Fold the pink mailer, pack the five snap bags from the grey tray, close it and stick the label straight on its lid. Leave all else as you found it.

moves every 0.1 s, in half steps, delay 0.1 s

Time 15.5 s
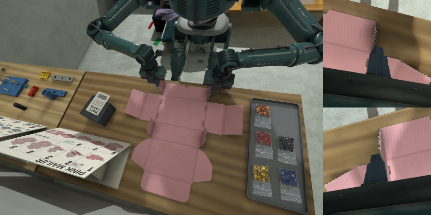C564 R472666358509600498597491476000e408616406 L532664344491600503597510476000e612615349

R541540487498500489500 L458540511503500510500
R530544492498500492500 L470546508502500508500
R517534497 L484534505
R506514499499500498500 L494508501499500503540
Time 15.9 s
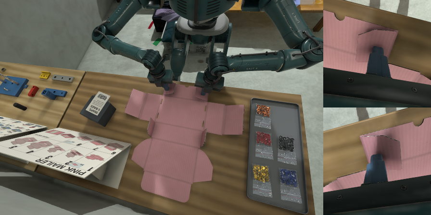C564 R481673356516599496596484476000e412621403 L523671346484599504596516476000e607621348

R502478499 L497448499501500502540
R500448500 L497398499500504500540
R499434503 L491394501497524499540e483448480
R498436508499500498500 L482428506496548498540e467458480
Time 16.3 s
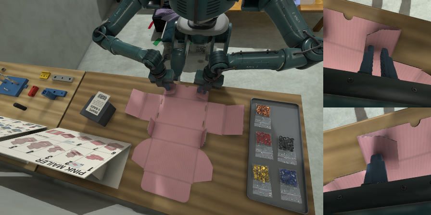C564 R482668356517598496596483476000e411618402 L522659346483599504595517474024e605615346

R496446516 L472464507495570496540e457472482
R492458526500500496500 L466486509492586495540
R493470535499500494500 L465496512491594496540
R490478538499500494500 L464498510491594496540
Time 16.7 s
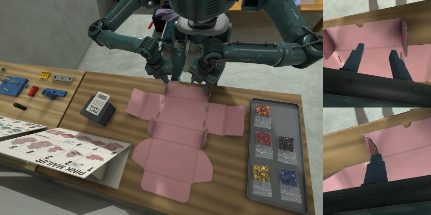C564 R481658359518598495595481477000e409615404 L517652348488599507574514434055e597611343

R491488543499500494500 L466498509491594493540
R490500546499500491500 L466498509491594493537
R490510541499500491500 L467504508491588496500
R492516530 L471516506492576498500
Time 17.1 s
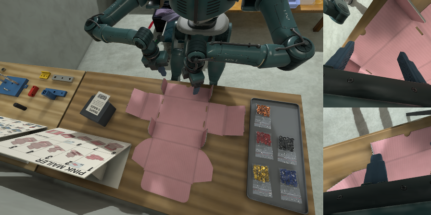C564 R479655367524597494594476477000e404614412 L509652350497600507516507402091e585609341

R496524516499500498500 L481542504495552499500
R498530508499500498500 L490568503497526499500
R498532504 L498586501499510498500e499532505
R498532501 L500590500
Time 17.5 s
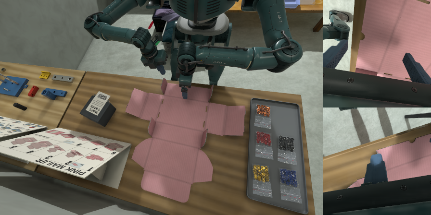C564 R478660372526596493593473477000e401616418 L505660351501600504477504403110e579612341

R497534499 L500580500
R499532498 L501560502
R499522498 L501534502
hold
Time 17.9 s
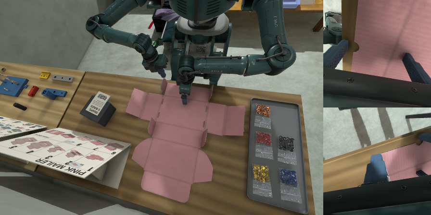C564 R478666372526596493593473477000e401619419 L505674351501600501476502403109e579617343

hold
hold
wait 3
R497500495
hold
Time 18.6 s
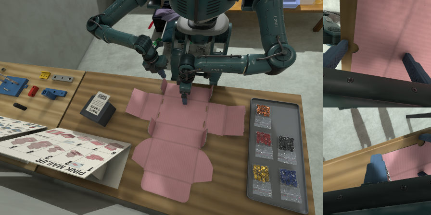C564 R478667372526596493593473477000e401619420 L505674351500600499476499403109e580618343

hold
hold
R501472497 L501500502
R501444497 L501470502
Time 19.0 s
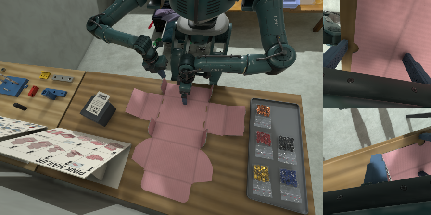C564 R477667372526596493593473477000e401619420 L505674351500600499476499403109e580618343

R500428500 L500442500
R501428502 L501426502
R501430502e497464488 L501426502
R502440499 L502436499
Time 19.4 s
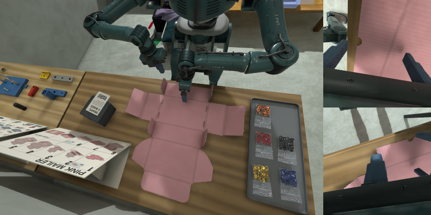C564 R477654371526596493593473477000e401614417 L505665351501600503475503403110e579613342

R510478497500502500500 L507476500500502500500
R519522496502504499500 L513522499500504500500
R515550498 L512550497
R506554499500502500500 L506556499
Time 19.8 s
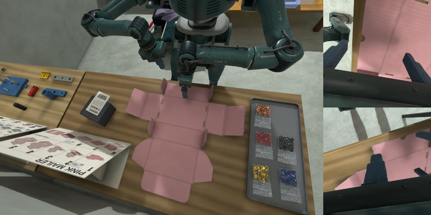C564 R479649371526596493593473475000e402611414 L506659351501600503474503404110e581611341

R498556501 L503556501
R497556499 L500556500
R499556498 L500556500
R500552500 L501554502
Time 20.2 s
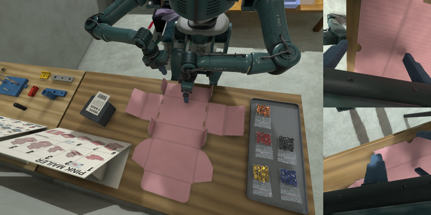C564 R480660371526596493593473475000e402616416 L507670350501600503474503404110e582617342

R501534502 L500534500
L503532501
hold
hold
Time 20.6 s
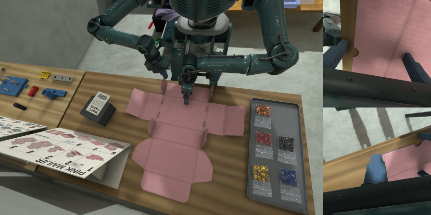C564 R480667371526596493593473475000e403619417 L507674350500600499474499403109e582618343

R496500481
R493500469
R493492469
R492480475
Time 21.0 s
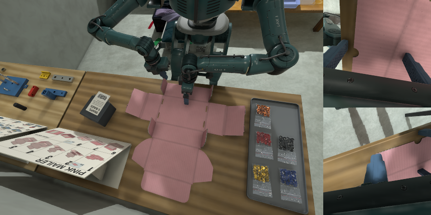C564 R480667369526596493593473475000e403620416 L507674350499600499474499403109e582618343

R493474472
R492472467
R489474462
R488476461
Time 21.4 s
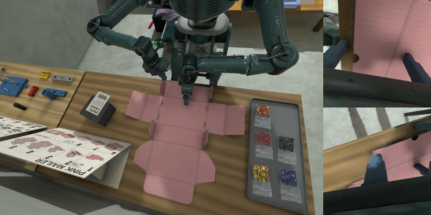C564 R479662365527596493593473475000e404618413 L507674350499600499475498403110e582618343

R488478456
R487484454
R486490453
R485496451
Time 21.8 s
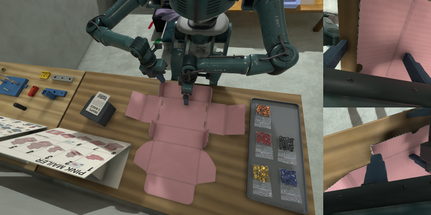C564 R477657358527596494593473475000e406615409 L507674350499600499475498403110e582618343

R485506451
R484516449
R485528451500500500500
R486536457 L504524507
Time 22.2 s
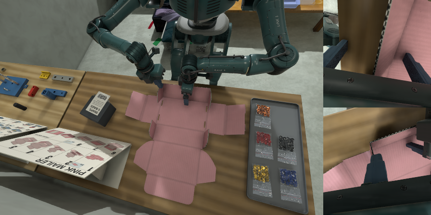C564 R475655348527596492593472475000e408615406 L507674350499600499475498403110e582618343

R490536476 L504504507e499496498
L504482500e501484495
R496526505e500502500 L504478463510502501500
L499484419507500508500
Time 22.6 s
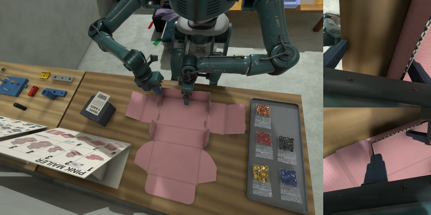C564 R473657341527596491592471475000e409616403 L507673350501600501474501403110e582617342

L499498396506500510500
L499506401504500511500
L500526437
L500544477
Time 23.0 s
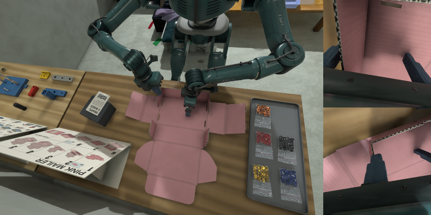C564 R473657341527596490593471475000e409615403 L507672332494600506474504404110e585616342

L498536497
L500534500
L502532499
hold
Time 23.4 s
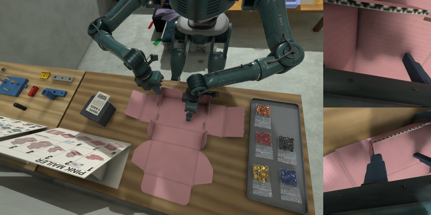C564 R474657342527596490593471475000e409615404 L507674329492600502474500403109e585617343

R498522504507500500540
R496498498508508502540
R492474486509518504540
R483474456511544503540
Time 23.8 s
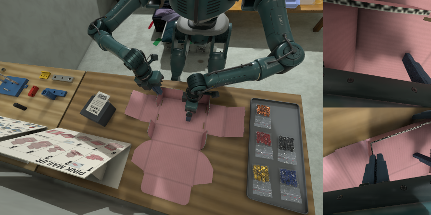C564 R474656342527596491592472473007e410614403 L507674329492600501474499403108e585617343

R479486429512570504540 L501530502
R476498417514584508540
R475500415514586508540
R474500413514588508540
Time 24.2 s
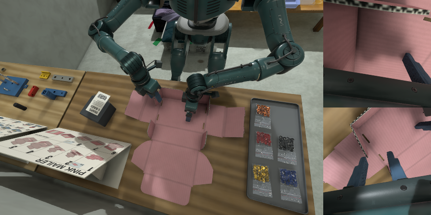C564 R470652330518598489572479434043e415611396 L507674329492600501474499403109e585617343

R474500413514588508540
R475502415514588508533
R475504419513586506500
R478512427511576507500
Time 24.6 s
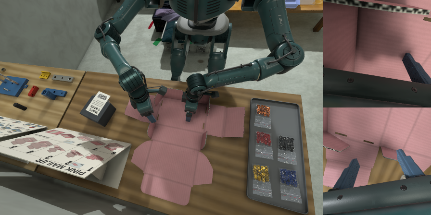C564 R465652313506599492519491402079e428607384 L507674329492600501474499403109e585617343

R483522440509562507500
R489542462505536504500
R494560482501514502500
R496572493
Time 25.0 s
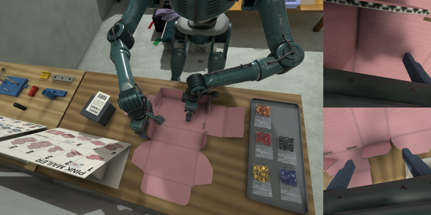C564 R462655302499600497475497403094e443604376 L507674329492600501474499403109e585617343

R498568497
R498544497
R500518496500500500500
R500504496
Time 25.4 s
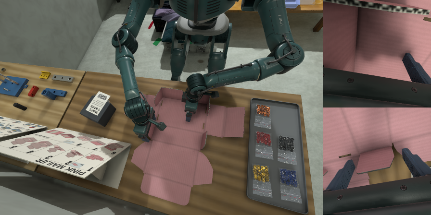C564 R461668301499600497475497403094e445610376 L507674329492600501474499403109e585617343

hold
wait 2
R500506496
R500508496
hold
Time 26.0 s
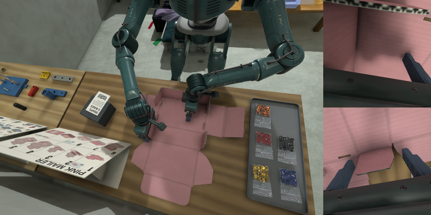C564 R461668301499600496474496403094e445610376 L507674329492600501474499403109e585617343

hold
hold
R502502515
R505498532
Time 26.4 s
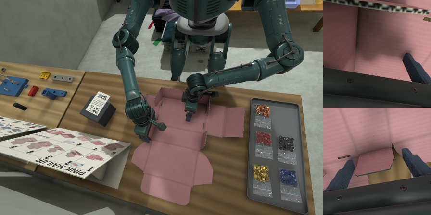C564 R462668301499600496474496403094e445610376 L507674329492600501474499403109e585617343

R504492530
R504486519
R506480518508500498500
R506476522514500496500
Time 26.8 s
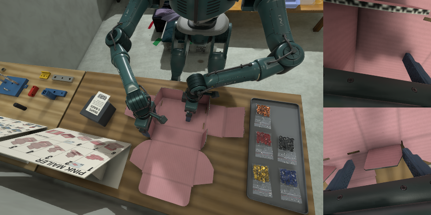C564 R463665307499600496474495403095e437610379 L507674328492600501474499403109e585617343

R509474527519498496500
R511474533519498496500
R511478538518500494500
R510486541518500494500
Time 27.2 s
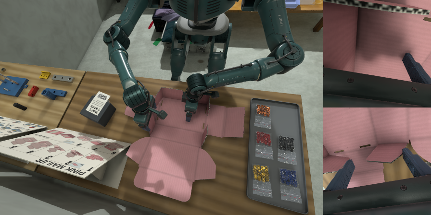C564 R464658312501600505475505403095e436607379 L507674328492600501474499403109e585617343

R511494542
R512500544
R512506544
R511512542
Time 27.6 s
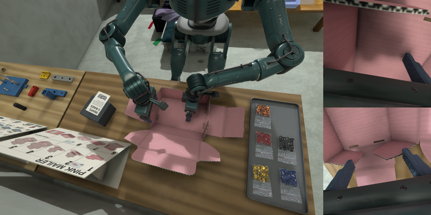C564 R466654321503600509475509404095e431607382 L507674328492600501474499403109e585617343

R512520539503500501500
R510528536497500502500
R507538524490500503500
R501546509490500503463
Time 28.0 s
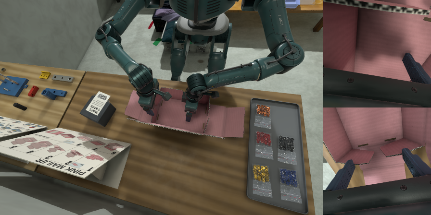C564 R469656328501600504475504403094e425609386 L507674329492600501474499403109e585617343

R497544502497500502500
R494540501
R491536501
R489532502 L502522503511502498460
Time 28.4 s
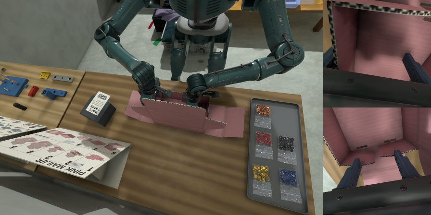C564 R469658329500600499475499403058e422611389 L507674328492600501474499403109e585617343

R489530497 L510478513511500498460
L518426526510500497460e519464493
L521386527506498499460e524442490
L524384521504492500460
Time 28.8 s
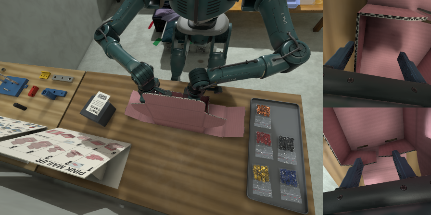C564 R468658329501600499475500403059e422611389 L510661332492600504474502403078e589611342

L538420501505468497460
L550458479504442495460
R492530498 L562486463503422493460
L566498458501414495460
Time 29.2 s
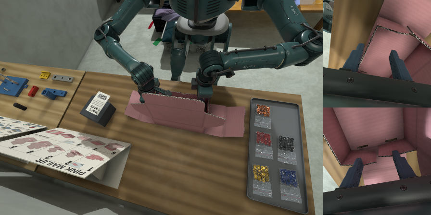C564 R468658329501600499475500403059e422611389 L520649330493600503510504401042e597606342

L568502455501412495460
L568504455503412493467
L568504455503412493500e546492515
Re502516503 L568504455501414495500e545490513
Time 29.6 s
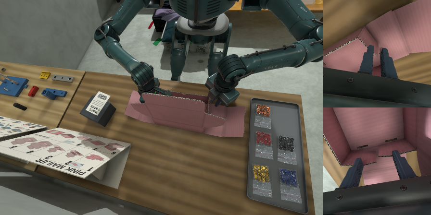C564 R468658329501600499475500403059e422611389 L533649322495600501562504422010e605606344

L572506453501418495500
L576512452503428498500
L585522452505450504500
L590534451504472511500
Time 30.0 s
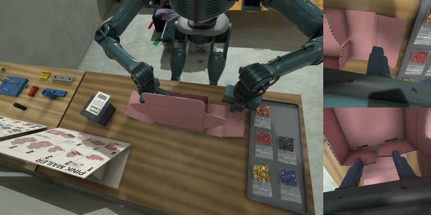C564 R468658329501600499475500403059e422612389 L549651313497600501594503466000e614605348

L586546456505488516500
L569558464506496518500
L542572477505500516500
L516574488504500514500
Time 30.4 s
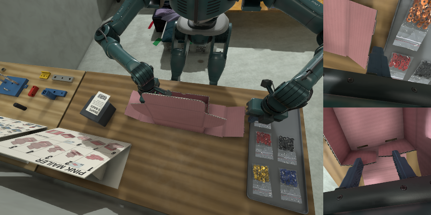C564 R468658329501600499475500403058e422612389 L565661305485599504596516475000e625609355

L502550496502500508500
L499520498
hold
hold
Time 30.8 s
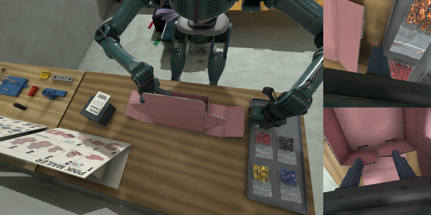C564 R468658329501600499475500403058e422612389 L566669304480598505595521475000e627613357

hold
L498504497
L495504496
hold
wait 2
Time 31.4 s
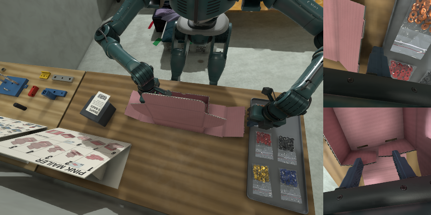C564 R468658329501600499475500403058e422612389 L566669304480598505595521475000e627613357

L491470531500500496500e517480509
L480442568498500492500e527470514
L462444588498500489500e517478509
L446470588500500488500e497488495
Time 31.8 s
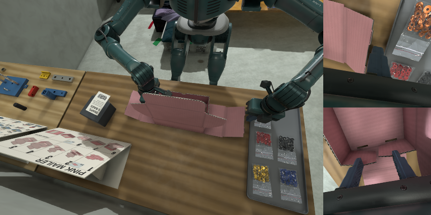C564 R468658329501600499475499403058e422612389 L564663311483598504595518475000e630610359

L429490589498500489500
L419502590498500489500
L411508581500500488500
L403510565500500488500
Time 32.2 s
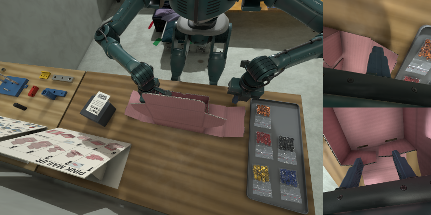C564 R468658329501600499475499403058e422612389 L549659332492600501596508475000e622610353

L394512540499502491500
L391514521498502492500
L410514498499500494500
R492528498503500501500 L435512481e433498482
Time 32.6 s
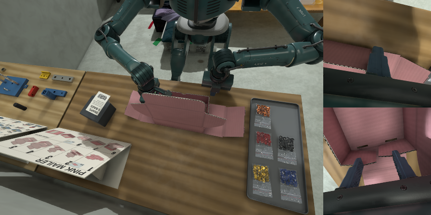C564 R468658329501600499475500403058e422612389 L530661340499600500597501474000e605612346

R492522498513500499500 L468508482
R492518498523498496500 L488504491
R491518501521488497500
R489522502509480499500
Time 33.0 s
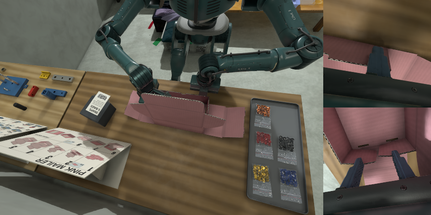C564 R468658329502600506475506403057e424611387 L522662337500600500597500475000e596612343

R490528503492484502500
R494534501484494505500 L506500499
R497532502490500503500 L540494509501500502500
L580488517502500503500
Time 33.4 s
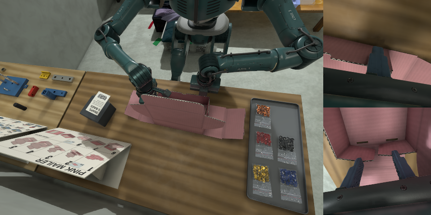C564 R467658329501600500485500401056e422611389 L522662337500600500597500474000e597612343

L607486499503500505500
L608488471502500508500
R498530504 L601492440503500510500
R498530504503500501500 L591496422503500510500
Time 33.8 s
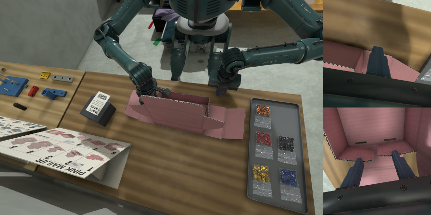C564 R467658329500600499485499401056e422611390 L541659337496600501597504474000e617610350

L583498409503500510500
L574504402503500510500
L561516408502500508500
L545532420502500508500
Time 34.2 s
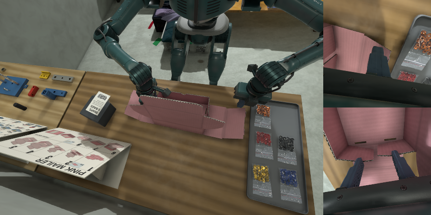C564 R467658329500600498485498401056e421611390 L559659320487599504596513475000e629609358

L526552431502500508500e490512494
L511564444501500509500
L501546467
L499520487
